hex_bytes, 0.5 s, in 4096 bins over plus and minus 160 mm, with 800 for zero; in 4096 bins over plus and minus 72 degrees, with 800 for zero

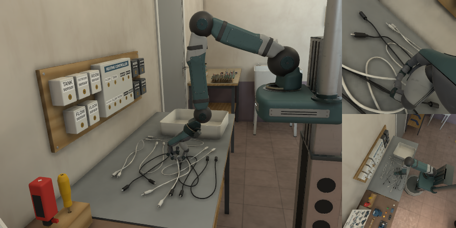R -4 536 1085, -2 99 -10, -97 0 24, 0, tips 18 37 105, 20 48 107, 6 45 63. Base. Camera 566, -2 28 96, 100 5 0

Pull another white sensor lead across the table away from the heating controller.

8008008008008008005C47D054D9057A3AEA9258017FA865800800800
